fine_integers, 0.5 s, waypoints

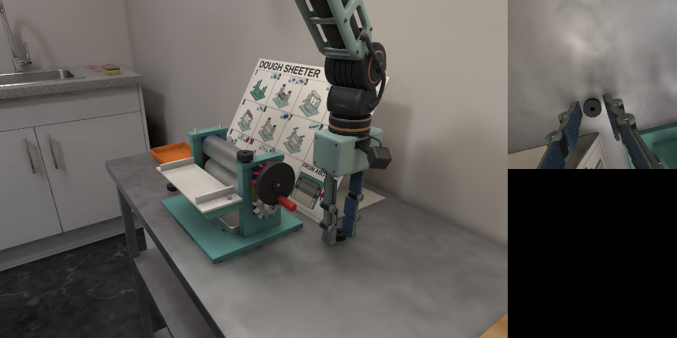R 593 -21 823, 0 1 -100, -100 -1 0, 36. Base. Camera 186 -389 1171, 49 78 -40, 84 -54 -2
59337,-2064,82331,-22285,22040,6,3611,0,0,0

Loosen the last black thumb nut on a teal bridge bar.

59219,-2033,85305,-21105,23163,-2,3607,-5,10,0
